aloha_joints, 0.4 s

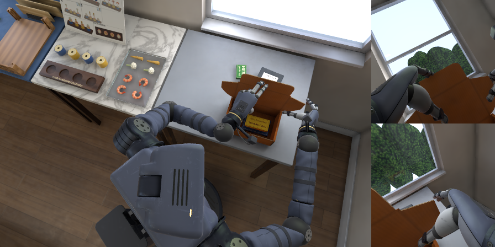R joints 47 25 -49 82 38 -38 78, 695 -31 1010, 22 79 -57, 97 -26 1, 96, tips 15 -12 123, 23 106 124, 6 106 125, -10 40 67, -22 39 60. L joints 34 20 -56 127 -39 -92 66, 545 91 1119, 75 8 -65, -62 -25 -75, 96, tips 15 12 123, 23 -104 125, 6 -106 126, -10 -40 66, -22 -39 59. Torso joints 769. Base. Camera 94 -93 2010, 17 31 -94, 77 -64 -7
[0.595, 0.358, -0.972, 2.215, -0.677, -1.601, 1.158, 1.00, 0.015, 0.012, 0.123, 0.023, -0.104, 0.125, 0.006, -0.106, 0.126, -0.010, -0.040, 0.066, -0.022, -0.039, 0.059, 0.813, 0.430, -0.854, 1.435, 0.663, -0.656, 1.370, 1.00, 0.015, -0.012, 0.123, 0.023, 0.106, 0.124, 0.006, 0.106, 0.125, -0.010, 0.040, 0.067, -0.022, 0.039, 0.060, 0.769, 0.000, 0.000, 0.000]

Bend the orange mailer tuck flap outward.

[0.630, 0.475, -1.032, 2.046, -0.923, -1.419, 1.281, 1.00, 0.015, 0.012, 0.123, 0.023, -0.106, 0.125, 0.006, -0.106, 0.125, -0.010, -0.040, 0.066, -0.022, -0.039, 0.059, 0.820, 0.425, -0.859, 1.425, 0.673, -0.657, 1.362, 1.00, 0.015, -0.012, 0.123, 0.023, 0.106, 0.124, 0.006, 0.106, 0.125, -0.011, 0.040, 0.067, -0.021, 0.039, 0.060, 0.770, 0.000, 0.000, 0.000]
